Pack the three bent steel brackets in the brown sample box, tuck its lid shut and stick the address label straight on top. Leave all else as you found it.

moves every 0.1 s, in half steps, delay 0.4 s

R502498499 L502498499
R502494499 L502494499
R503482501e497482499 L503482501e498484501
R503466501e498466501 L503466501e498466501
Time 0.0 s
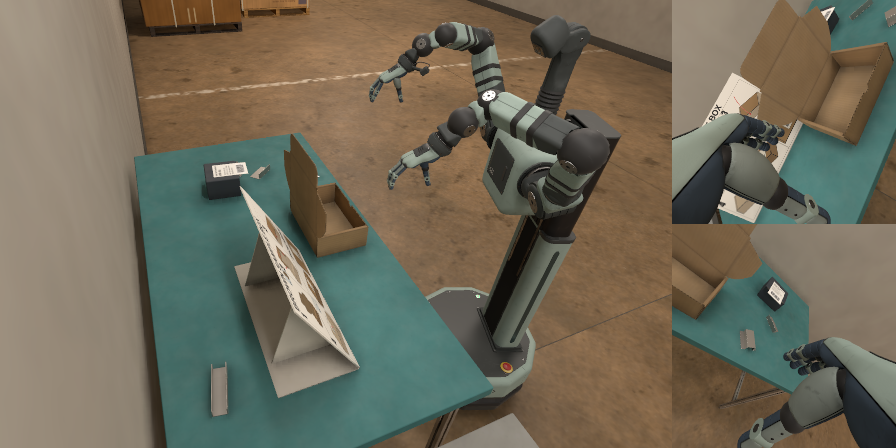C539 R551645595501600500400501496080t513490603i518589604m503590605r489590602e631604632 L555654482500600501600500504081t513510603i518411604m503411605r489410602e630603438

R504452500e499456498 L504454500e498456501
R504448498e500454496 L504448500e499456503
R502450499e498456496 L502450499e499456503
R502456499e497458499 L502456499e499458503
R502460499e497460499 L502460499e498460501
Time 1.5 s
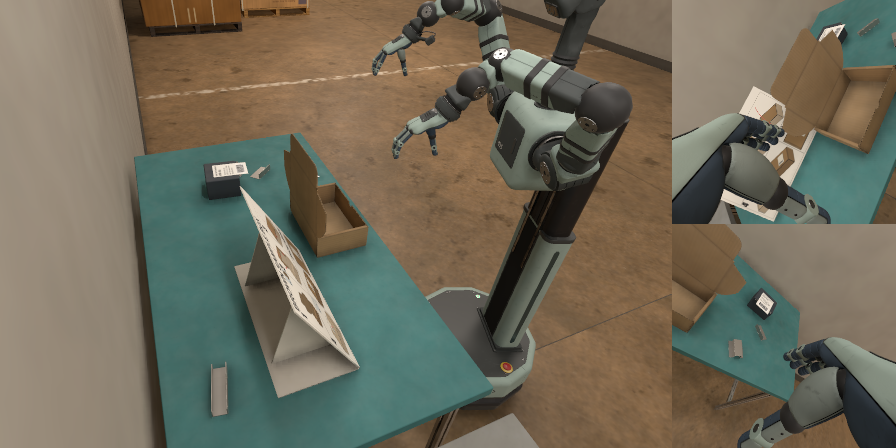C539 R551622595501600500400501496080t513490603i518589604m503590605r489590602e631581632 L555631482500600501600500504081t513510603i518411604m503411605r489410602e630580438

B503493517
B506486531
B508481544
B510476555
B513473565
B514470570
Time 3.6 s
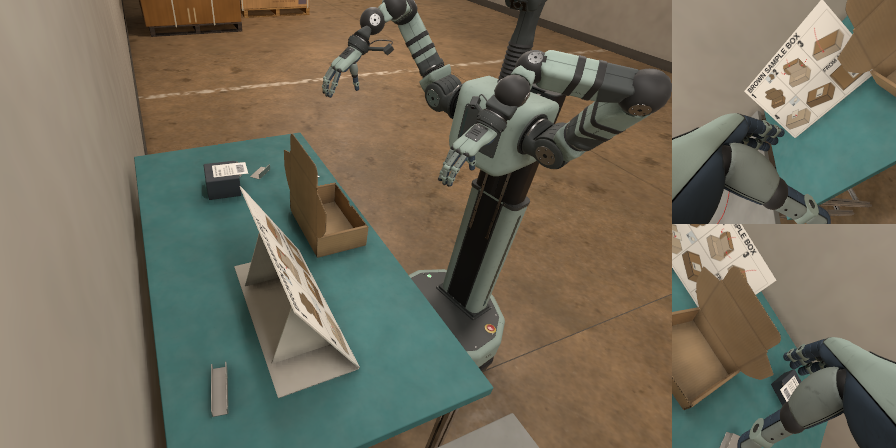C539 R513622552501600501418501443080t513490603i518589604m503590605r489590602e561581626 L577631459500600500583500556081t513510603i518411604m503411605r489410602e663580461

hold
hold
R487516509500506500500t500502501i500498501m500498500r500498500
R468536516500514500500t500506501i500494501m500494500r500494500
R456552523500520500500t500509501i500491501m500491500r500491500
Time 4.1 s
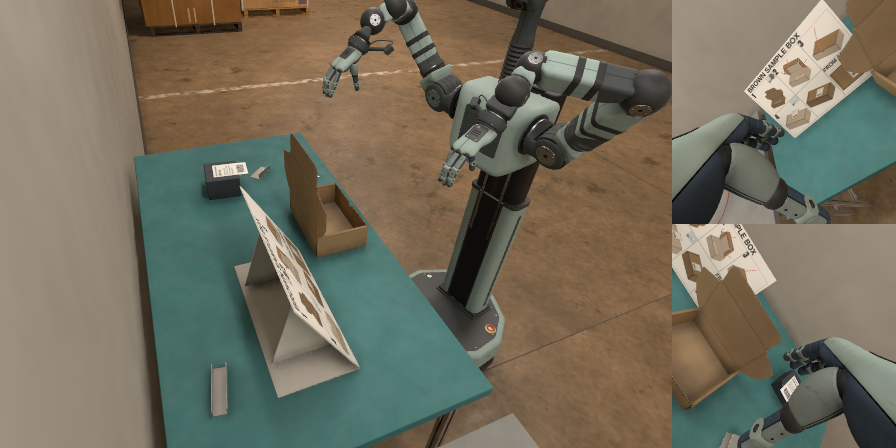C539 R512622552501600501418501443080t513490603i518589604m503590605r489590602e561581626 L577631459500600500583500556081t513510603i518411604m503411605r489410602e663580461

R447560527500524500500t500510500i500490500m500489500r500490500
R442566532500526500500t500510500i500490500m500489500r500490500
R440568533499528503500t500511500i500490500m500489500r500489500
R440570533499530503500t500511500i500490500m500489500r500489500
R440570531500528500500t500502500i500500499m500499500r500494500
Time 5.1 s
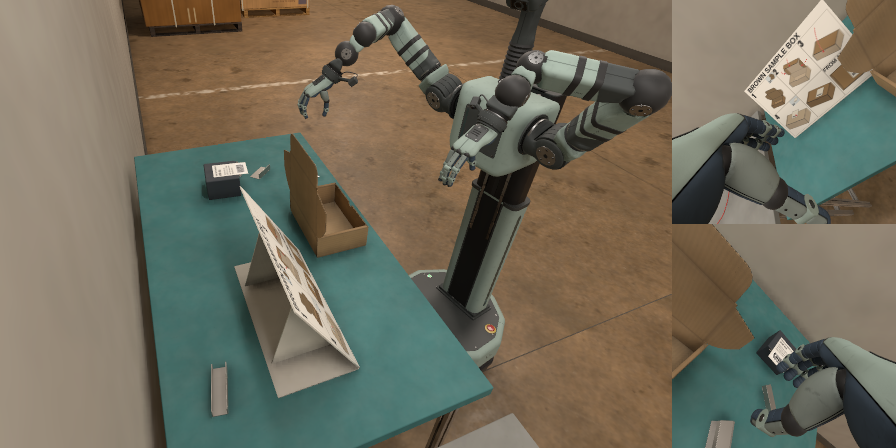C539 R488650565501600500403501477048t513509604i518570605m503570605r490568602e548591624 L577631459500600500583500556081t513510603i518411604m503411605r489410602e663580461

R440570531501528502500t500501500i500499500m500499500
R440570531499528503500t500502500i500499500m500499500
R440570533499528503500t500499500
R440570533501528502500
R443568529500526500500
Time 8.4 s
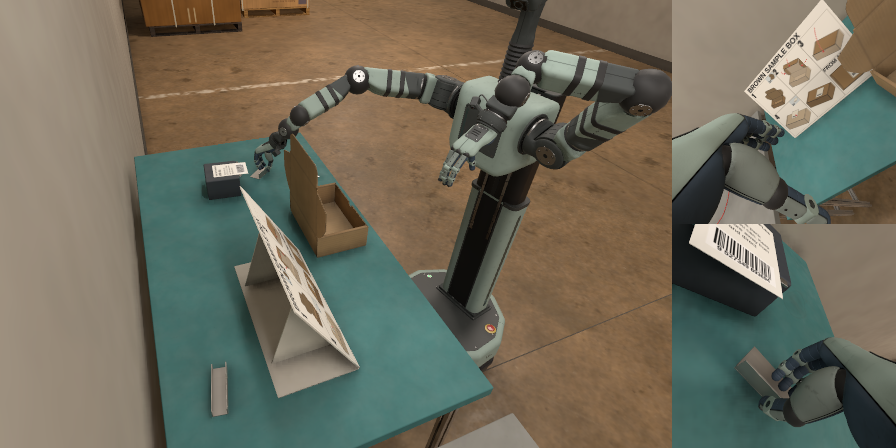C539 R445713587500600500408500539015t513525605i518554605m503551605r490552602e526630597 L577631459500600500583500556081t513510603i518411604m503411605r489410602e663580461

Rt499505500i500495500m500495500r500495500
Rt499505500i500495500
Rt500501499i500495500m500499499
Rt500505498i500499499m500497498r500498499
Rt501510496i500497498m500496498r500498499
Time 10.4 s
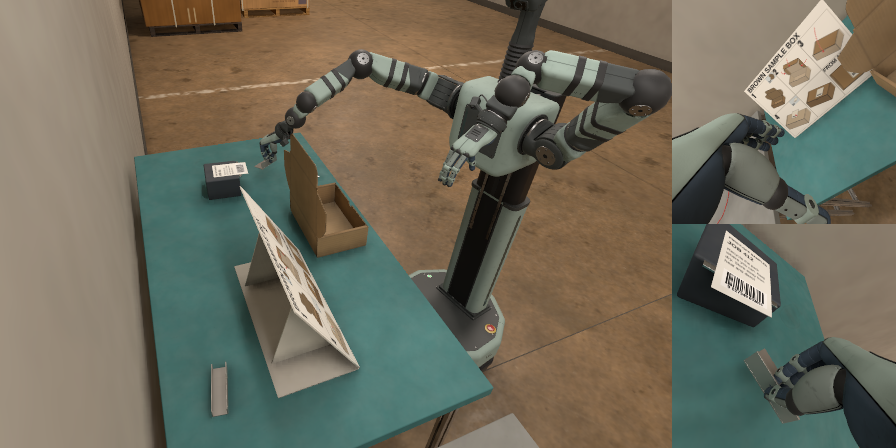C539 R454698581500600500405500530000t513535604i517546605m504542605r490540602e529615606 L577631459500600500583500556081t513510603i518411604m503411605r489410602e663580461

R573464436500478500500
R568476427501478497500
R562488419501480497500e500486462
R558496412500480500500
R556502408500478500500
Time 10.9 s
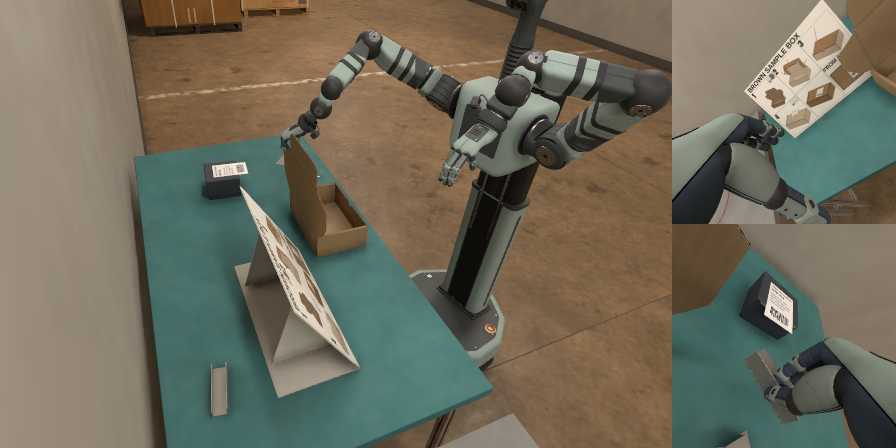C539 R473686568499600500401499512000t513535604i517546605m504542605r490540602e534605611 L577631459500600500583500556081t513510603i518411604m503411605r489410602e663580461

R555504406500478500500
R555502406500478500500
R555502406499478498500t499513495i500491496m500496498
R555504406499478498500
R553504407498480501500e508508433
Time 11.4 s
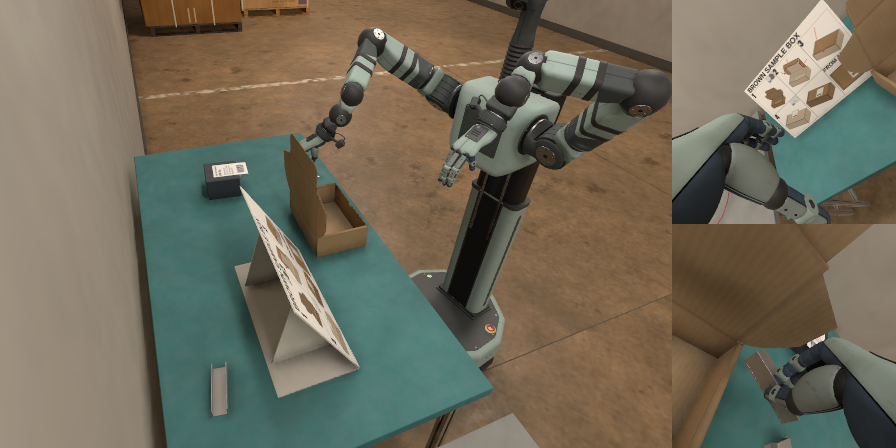C539 R490685542500600500401500490000t514535604i517546605m504542605r490540602e535600597 L577631459500600500583500556081t513510603i518411604m503411605r489410602e663580461

R553502410498480501500e511512434
R547502422500480500500
R540502434500484500500
R530500453498488501500
R519498472498492501500
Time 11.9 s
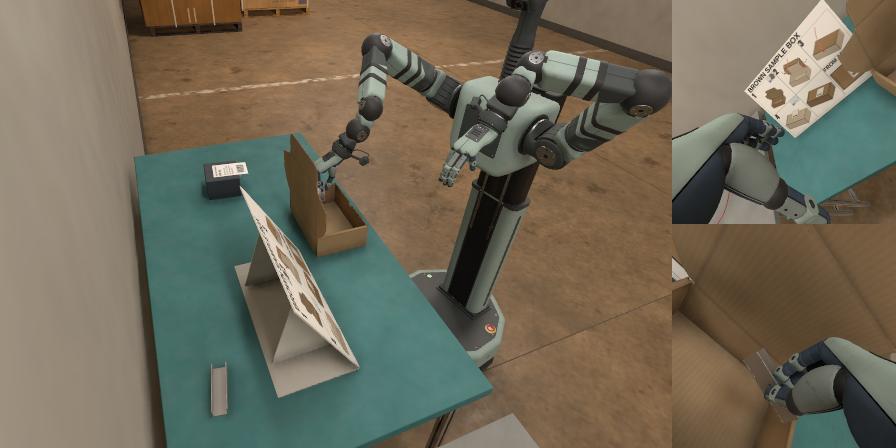C539 R503686516500600500405500470000t513534604i518545605m504543605r490540602e538600578 L577631458500600500583500556081t513510603i518411604m503411605r489410602e663580461

R510498488
hold
hold
hold
hold
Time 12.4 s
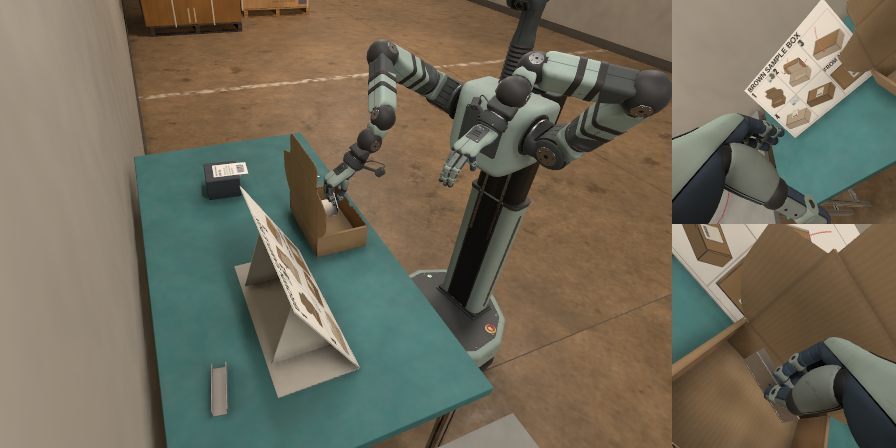C539 R510687503500600500408500461000t513534604i518545605m504543605r490540602e540601569 L577631458500600500583500556081t513510603i518411604m503411605r489410602e663580461

hold
R500498504
hold
R500498504
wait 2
R493510499500494500500
R483522498500488500500
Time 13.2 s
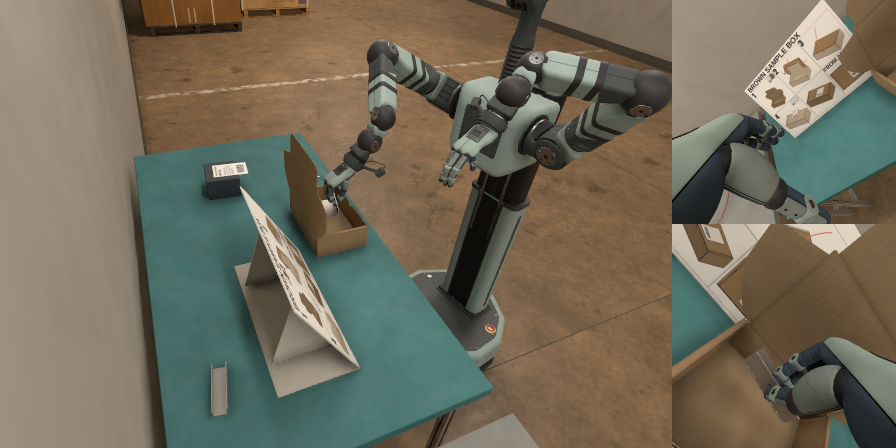C539 R510687504500600500408500461000t513534604i518545605m504543605r490540602e540601570 L577631458500600500583500556081t513510603i518411604m503411605r489410602e663580461

R479534498500486500500
R480540497500486500500
R484548499500490500500
R490550498500492500500
R496550500
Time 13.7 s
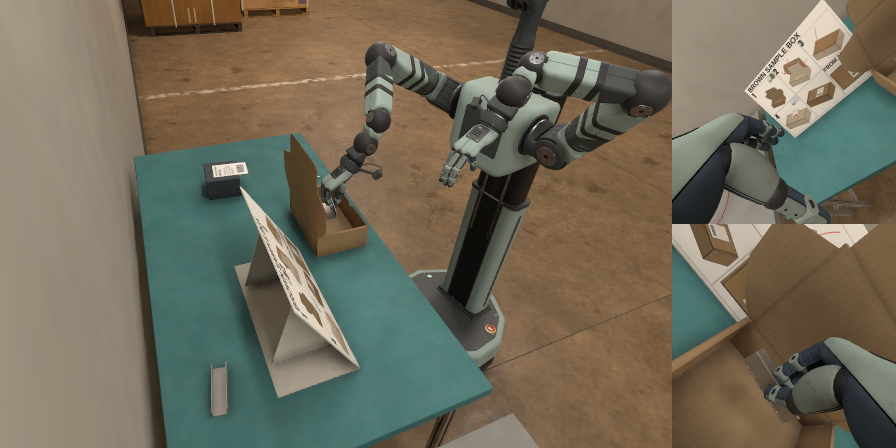C539 R508690503500600500410500456000t513534604i518545605m504543605r490540602e539603570 L577631458500600500583500556081t513510603i518411604m503411605r489410602e663580461

R500548500498498501500
R501544502
R501536502
R501526502e494526496
R501516502
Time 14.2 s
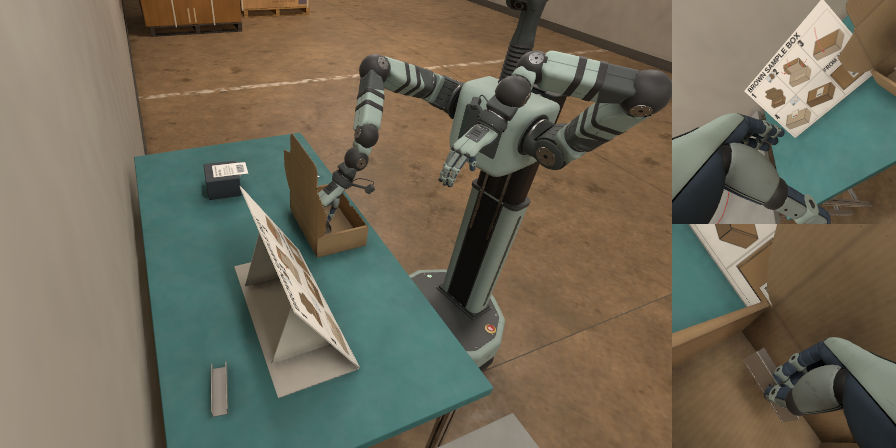C539 R504705502500600500414500449000t513534604i518545605m504543605r490540602e535613568 L577631458500600500583500556081t513510603i518411604m503411605r489410602e663580461

R502510504
R502506504
hold
R501498502
hold
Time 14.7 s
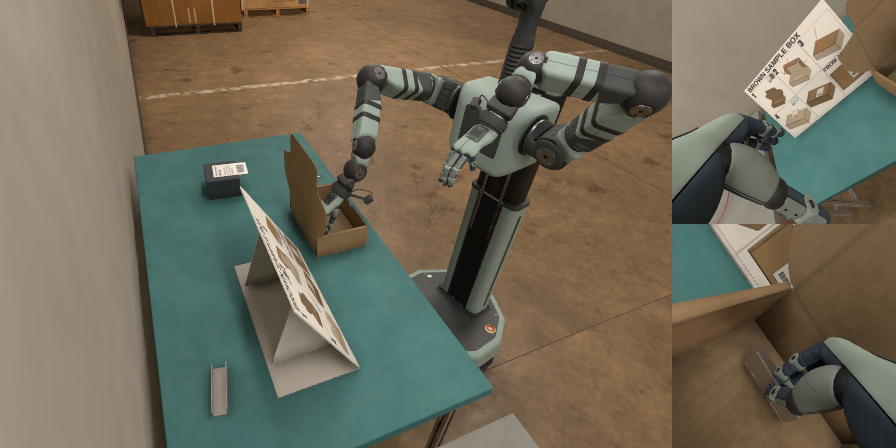C539 R504712502500600500414500449000t513534604i518545605m504543605r490540602e534618567 L577631458500600500583500556081t513510603i518411604m503411605r489410602e663580461

hold
R501500502t499507498i499496499m500498500r500499500
R501502502t500501500i500499500m500499500r500499500
R501502502t500499500i500501500m500501500r500501500
hold
R503498501t500500499i500501499m500502499r500502500
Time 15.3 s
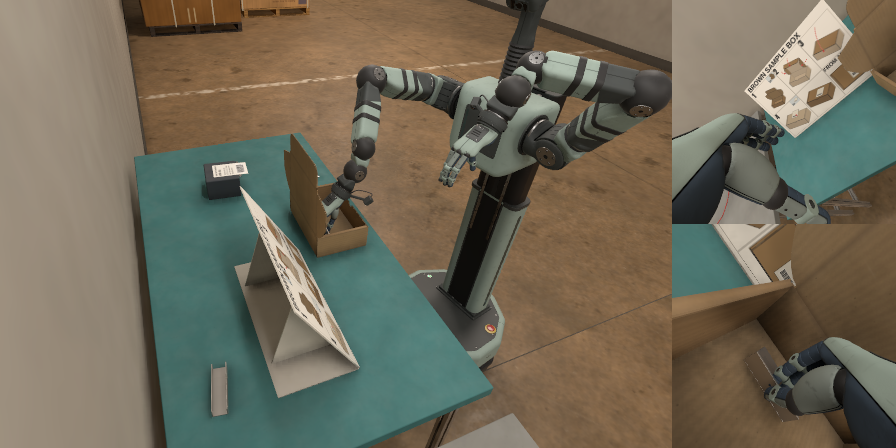C539 R504713502500600500414500449000t513534604i518545605m504543605r490540602e534618567 L577631458500600500583500556081t513510603i518411604m503411605r489410602e663580461

R501494502t500499500i500501500r500502500
R501480502t500495500i500505500m500505500r500506500
R502466504t499491499i500509500m500510500r500510500
R507448505t499490499i500511500m500512500r500513500
R511432508t499489500i500512500m500512500r500514500
R511426517500504500500t500489500i500512500m500512500r500510500
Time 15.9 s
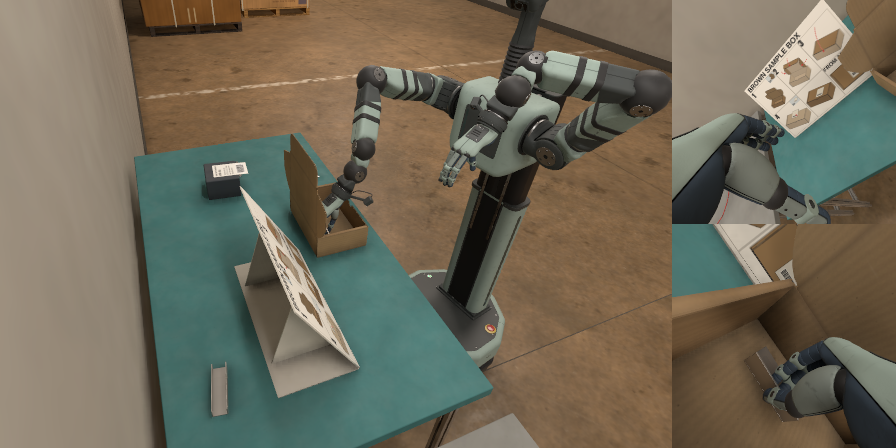C539 R504713502500600500414500449001t513532605i518547605m503545605r490542602e534618567 L577631458500600500583500556081t513510603i518411604m503411605r489410602e663580461

R507430528500508500500t500488500i500512500m500512500r500512500
R501442542500516500500t500488500i500511500m500511500r500513500
R493458556500524500500t500488500i500511500m500511500r500514500
R482476570500530500500t500488500i500511500m500511500r500513500
R474486581502536499500i500507500e492494538
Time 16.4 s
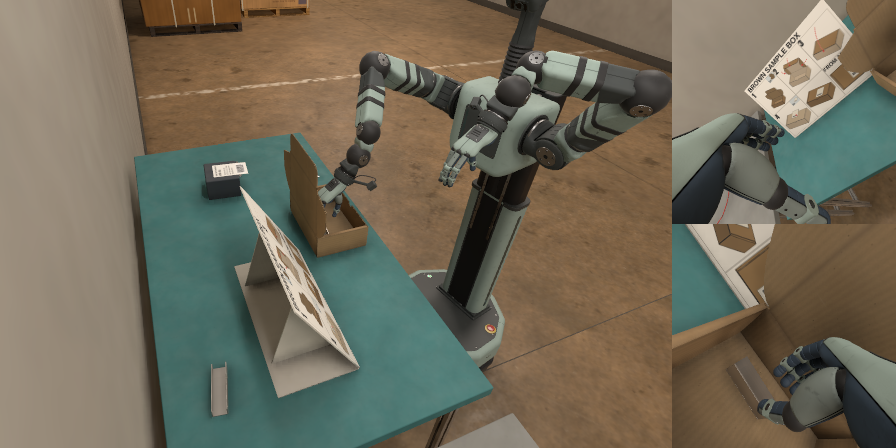C539 R506697505500600500413500450034t512517604i518564605m503562605r490560602e536605573 L577631458500600500583500556081t513510603i518411604m503411605r489410602e663580461

R473492584502538499500i500502500e491498536
R474496581500536500500
R475500583500536500500
R478504583500538500500
R480508583500538500500
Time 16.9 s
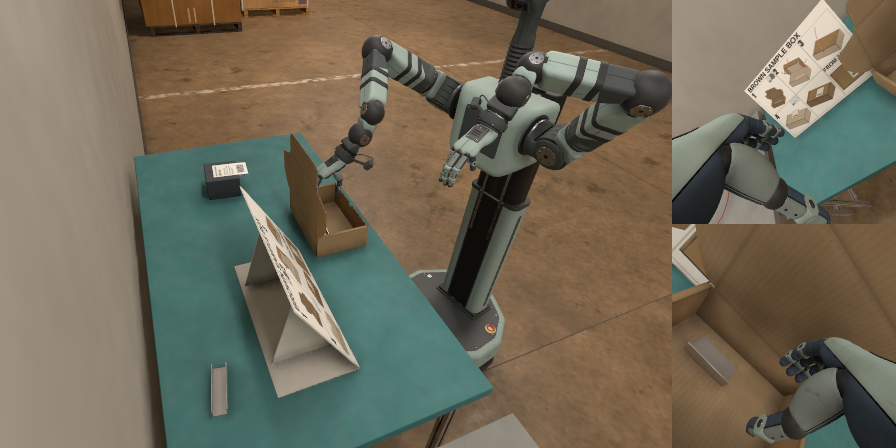C539 R502688522500600500403500475066t512501604i518580605m503578605r490579602e536600583 L577631458500600501583500556081t513510603i518411604m503411605r489410602e663580461

R481510582500538500500
R483512581500538500500
R483514581502536499500
R483516581502536499500e496504518
R481514582500538500500e498502517
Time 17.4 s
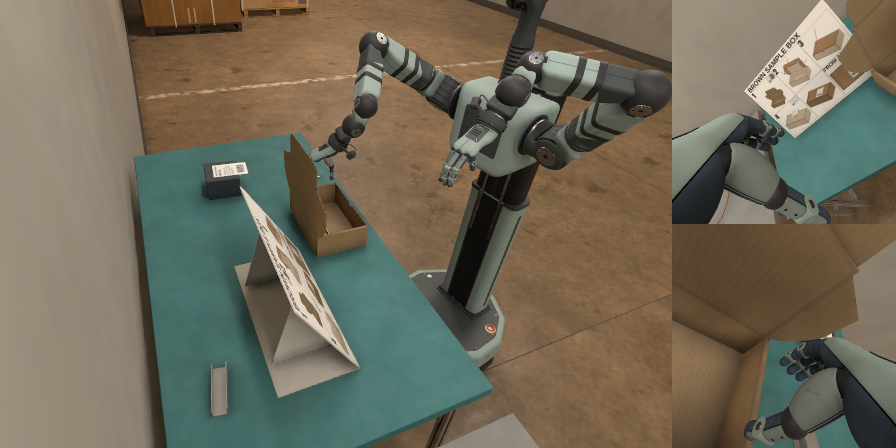C539 R496689542500600500400500507067t512499604i518579605m503579605r490579602e535600590 L577631459500600500583500556081t513510603i518411604m503411605r489410602e663580461

R483514581500538500500
R484514578500536500500
R485512571501532502500e499502512
R486510561501528502500e502498504
R492504542500520500500e500502504
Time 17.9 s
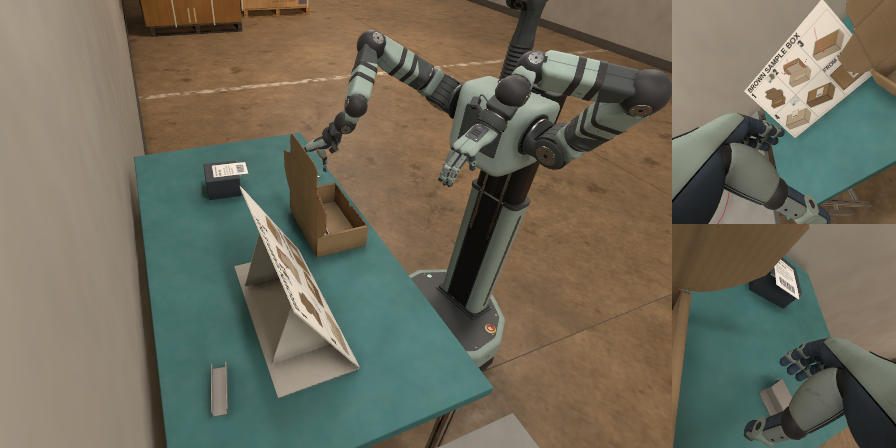C539 R491693566500600500411500545067t512499604i518579605m503579605r490579602e534602599 L577631459500600500583500556081t513510603i518411604m503411605r489410602e663580461

R496502527500512500500
R500500513
R501500506500502500500
hold
hold
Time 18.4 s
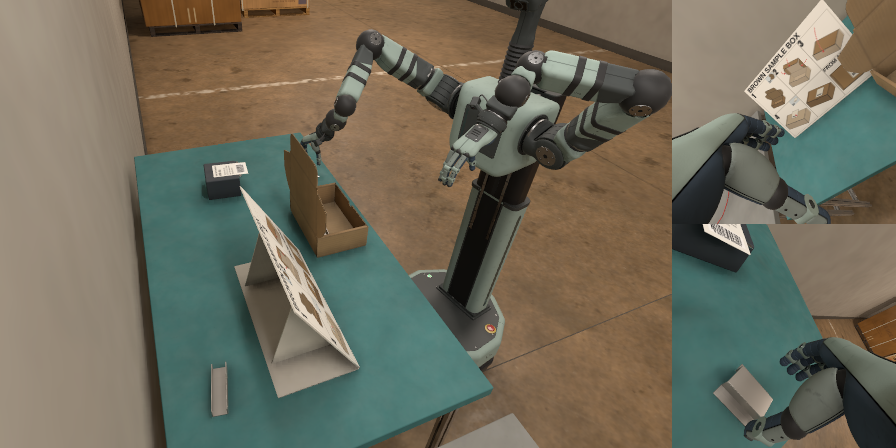C539 R487696582500600500424500565067t512499604i518579605m503579605r490579602e534602602 L577631459500600500583500556081t513510603i518411604m503411605r489410602e663580461

hold
hold
R504498498
hold
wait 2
R499512503t500505500i500496500m500496500r500496500
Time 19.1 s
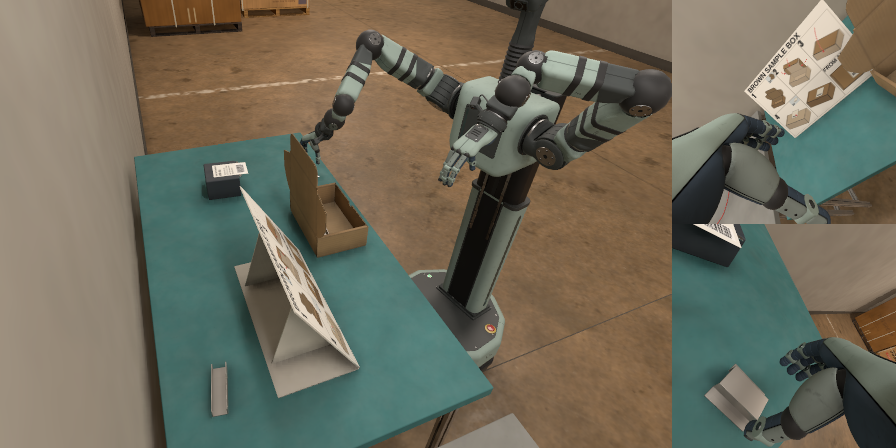C539 R487697583500600500426500567067t512499604i518579605m503579605r490579602e534603602 L577631459500600500583500556081t513510603i518411604m503411605r489410602e663580461

R496528506t500506500i500494500m500495500r500495500
R494540510t500506500m500495500r500495500
R495544512t500506500i500494500m500495500r500495500
R496544509t500505500i500494500m500495500r500495500
R498540505t500505500i500494500m500495500r500495500
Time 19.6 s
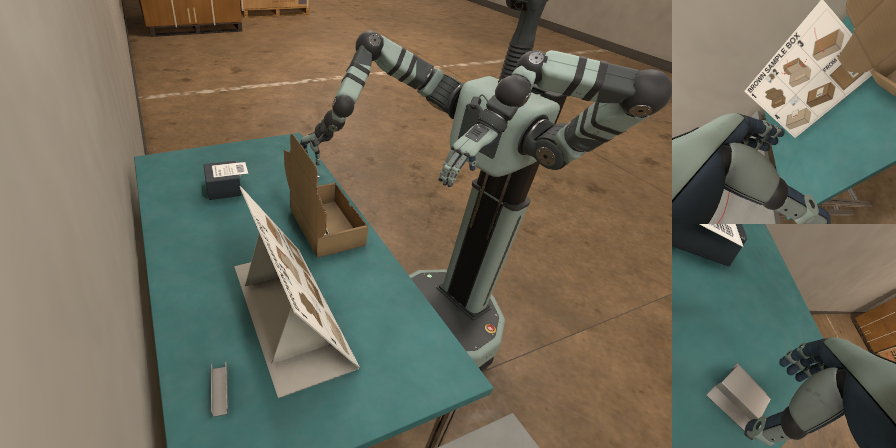C539 R487699583500600500426500567062t512502604i518577605m503577605r490577602e534603602 L577631459500600500583500556081t513510603i518411604m503411605r489410602e663580461

R501534502t500505500i500495500m500495500r500495500
R503526501t500505500i500495500m500495500r500495500
R503516501t500504500i500495500m500495500r500495500
R501508502t500504500i500495500m500495500r500495500
Rt500504500i500495500m500495500r500495500
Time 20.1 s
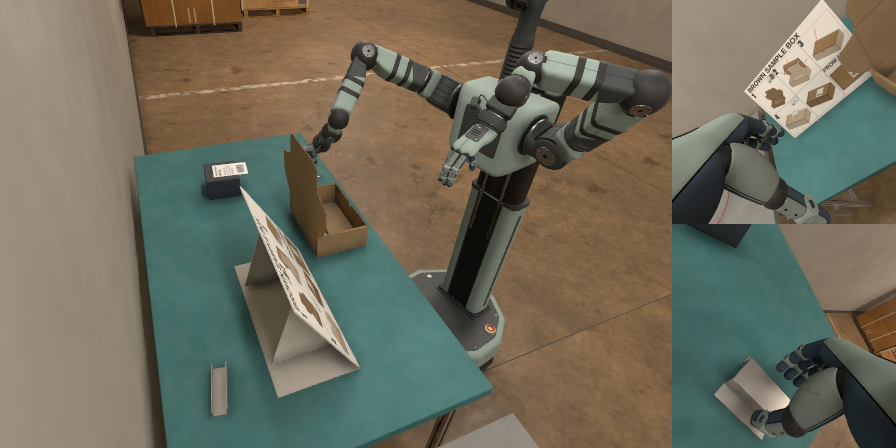C539 R485711585500600500426500567045t513510604i518567605m503568605r490569602e530612599 L577631459500600500583500556081t513510603i518411604m503411605r489410602e663580461

R503500501t500504500i500495500m500495500r500495500
Rt500504500i500495500m500495500r500495500
Rt500504500i499500500m500495500r500495500
Rt500501500i500499500m500499500r500495500
Rt500506499i500497499r500499500
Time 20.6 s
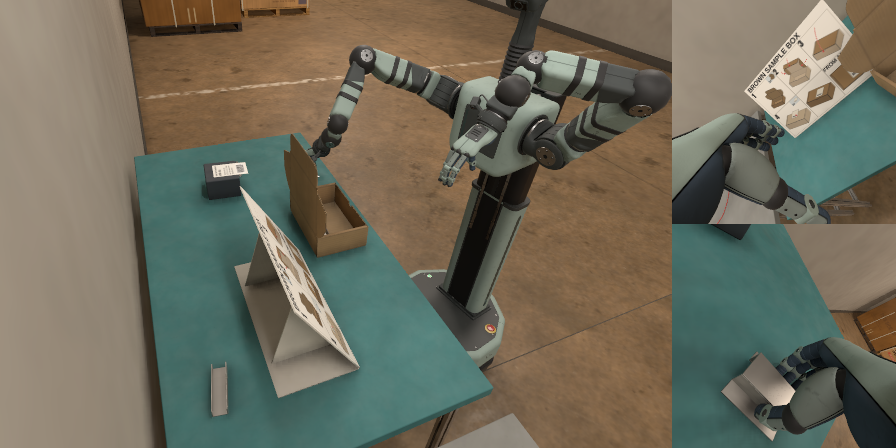C539 R485714586500600500426500567031t513516604i518560605m504560605r490561602e529613599 L577631459500600500583500556081t513510603i518411604m503411605r489410602e663580461

Rt501512498i500493499m500498499r500499500
Rt501515496i500492498m500497498r500498499
Rt501514497
Rt501515497i499491498m500495499
R501494502
R503488501
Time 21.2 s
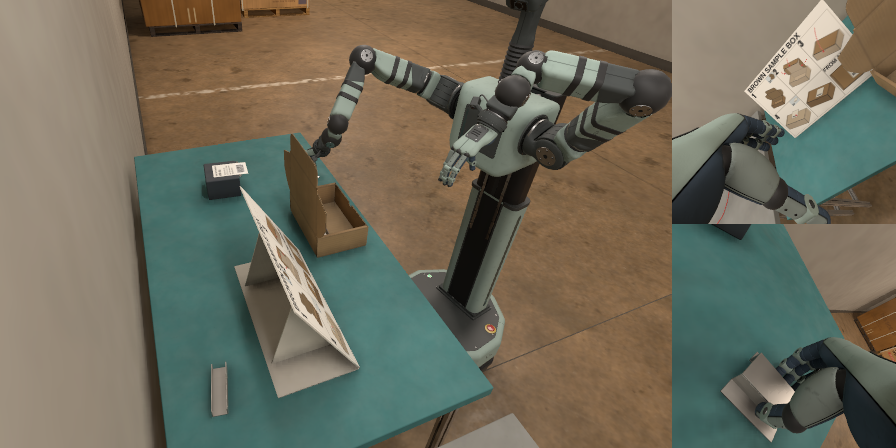C539 R485714586500600500426500567028t513517604i518558605m503558605r490558602e529613599 L577631459500600500583500556081t513510603i518411604m503411605r489410602e663580461

R503478501i500491498m500496499r500499500
R503466496
R505456488500494500500
R508450476500488500500
R512450458500480500500
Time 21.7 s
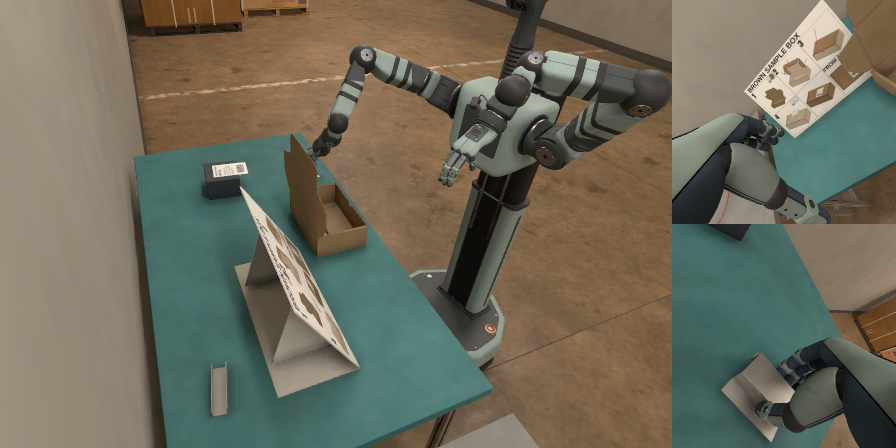C539 R485713586500600500426500567027t513518604i517558605m503558605r490557602e530612599 L577631459500600500583500556081t513510603i518411604m503411605r489410602e663580461

R517452442501474502500
R520456429501468502500t499515497r500498499
R521458422500466500500e511478478
R521458419500464500500
R522460421500462500500
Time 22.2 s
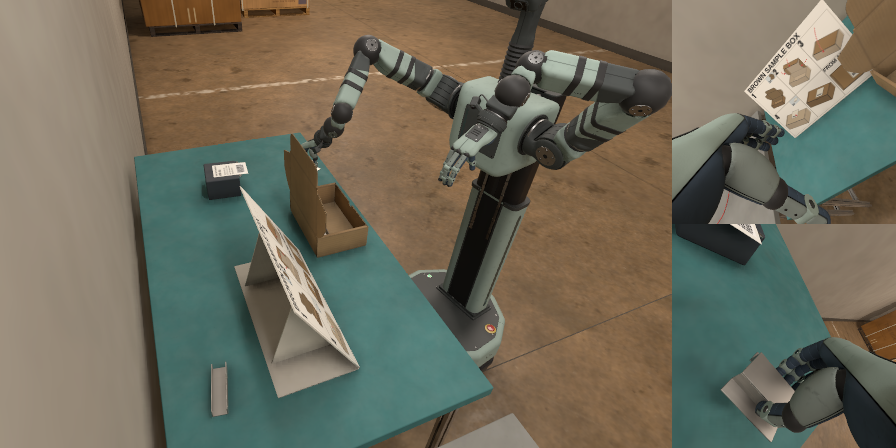C539 R486702580500600500420500560027t513518604i518558605m503558605r490558602e533605600 L577631459500600500583500556081t513510603i518411604m503411605r489410602e663580461

R521458419500462500500
R522460421500464500500
R521466424500464500500
R521474431500464500500
R522486437500464500500
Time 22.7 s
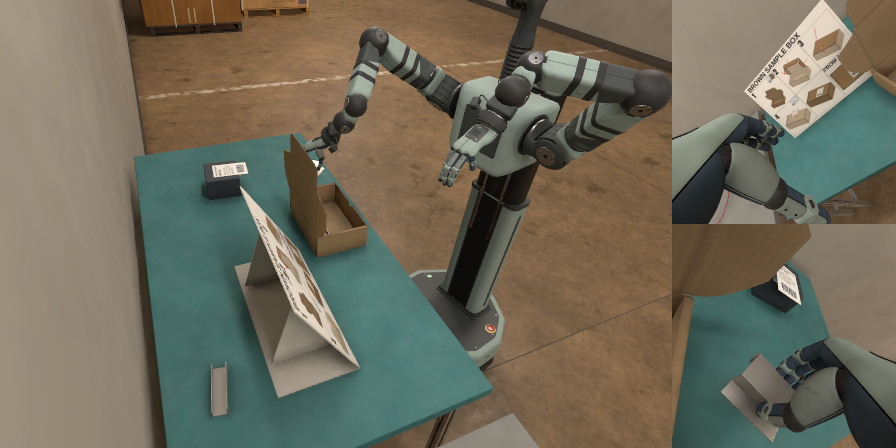C539 R491691559500600500405500531027t512518605i518558605m503558605r490558602e536598594 L577631459500600500583500556081t513510603i518411604m503411605r489410602e663580461

R522496442500462500500
R521504449498462501500
R521510453497464499500
R520512460499468498500
R517508467500474500500e490514494
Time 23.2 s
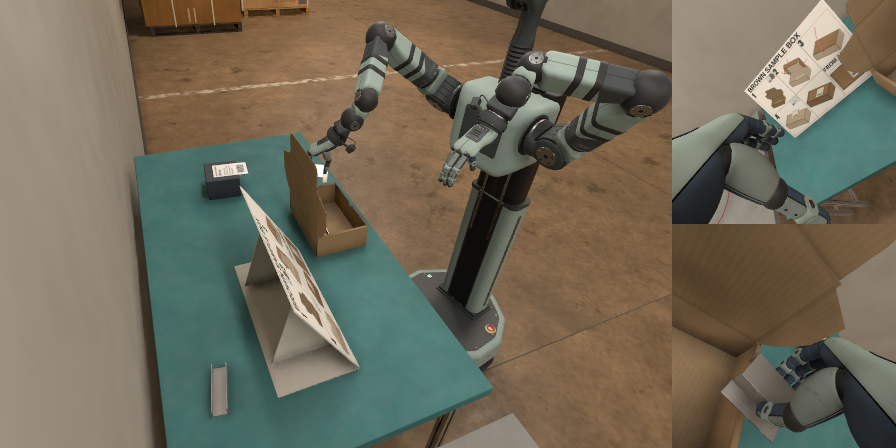C539 R496684539500600501400500497027t512518605i518558605m503558605r490558602e540593588 L577631458500600500583500556081t513510603i518411604m503411605r489410602e663580461

R512504476498482501500
R509504486500488500500
R506500495500494500500
R504498498
hold
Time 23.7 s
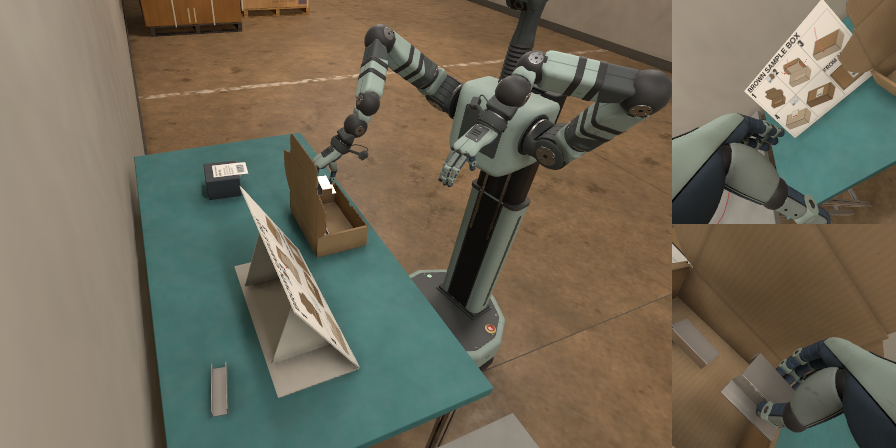C539 R501686526500600500406500466027t512518605i518558605m503558605r490558602e539595587 L577631458500600500583500556081t513510603i518411604m503411605r489410602e663580461

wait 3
R502498504
hold
hold
R501498502
hold
hold
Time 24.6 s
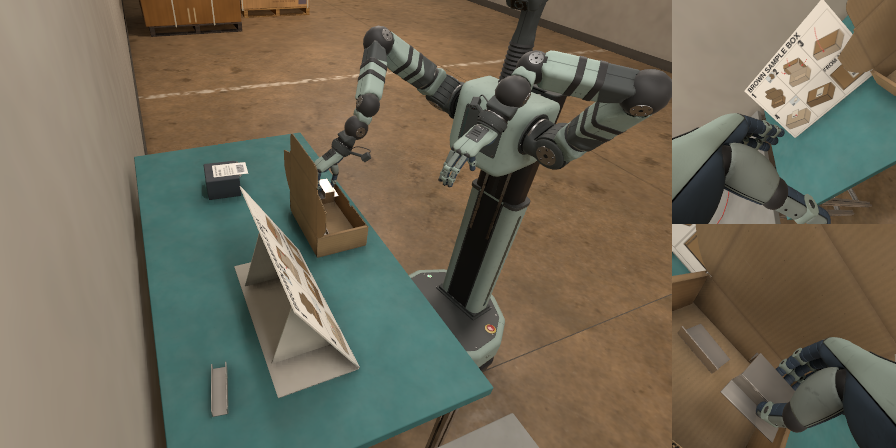C539 R502687524500600500408500461027t512518605i518558605m503558605r490558602e538596586 L577631458500600500583500556081t513510603i518411604m503411605r489410602e663580461

R492508497
R481520494r500499500
R478530493
R478538491
R481546494
R488550495
R495550498
R498548501
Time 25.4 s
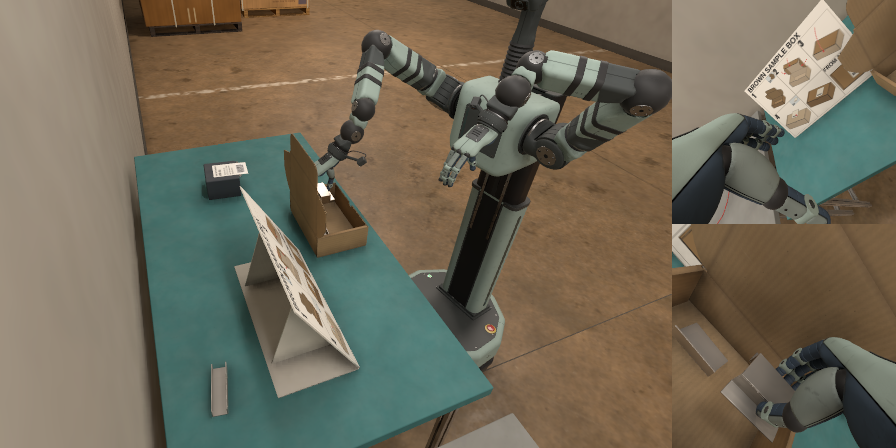C539 R498691523500600500408500461027t512518605i518558605m503558605r489558602e537599584 L577631458500600500583500556081t513510603i518411604m503411605r489410602e663580461

R501544502
R501538502
R502526499
R503518501
R502510504t501515496
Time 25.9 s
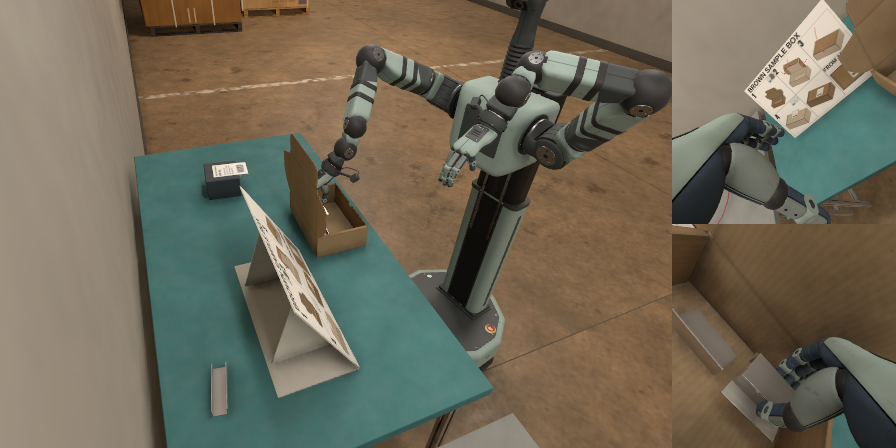C539 R495706522500600500408500461027t512518605i518558605m503558605r489558602e533610579 L577631458500600500583500556081t513510603i518411604m503411605r489410602e663580461

R501504502
R501500502
hold
hold
R501502502t501508499i500496499m500498499r500499500
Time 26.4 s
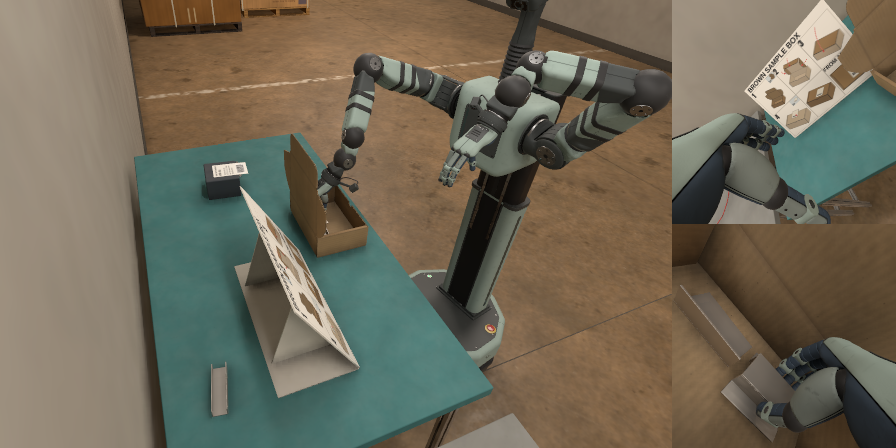C539 R495712521500600500408500461027t512518605i518558605m503558605r489558602e532613577 L577631458500600500583500556081t513510603i518411604m503411605r489410602e663580461

R501504502t500500501i500499500m500499500r500499500
Rt500499500i500501500m500501500r500501500
hold
R503498501t500500499i500501500m500502500r500502500
R503494501t500499500i500501500r500502500
R503482501t500495500i500506500m500505500r500506500
